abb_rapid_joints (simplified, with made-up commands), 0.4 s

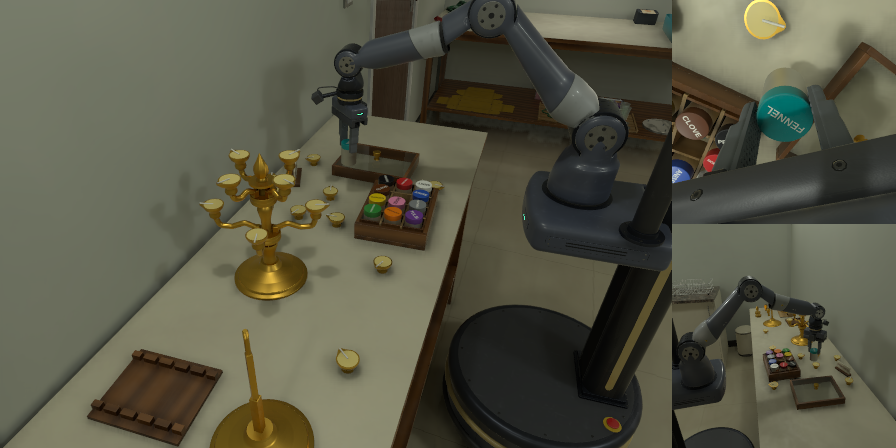R joints -2 54 54 1 72 -44, 650 20 149, 1 1 -100, 71 -71 0, 41. Torso joints 507. Base. Camera 321 1194 729, 24 -79 -57, -96 -30 0
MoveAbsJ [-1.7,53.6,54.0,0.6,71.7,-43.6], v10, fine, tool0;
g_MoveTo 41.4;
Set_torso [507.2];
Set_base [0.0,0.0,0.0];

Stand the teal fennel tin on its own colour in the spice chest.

MoveAbsJ [-7.3,40.0,78.5,0.7,61.2,-38.1], v300, fine, tool0;
g_MoveTo 32.5;
Set_base [0.0,-0.1,0.0];
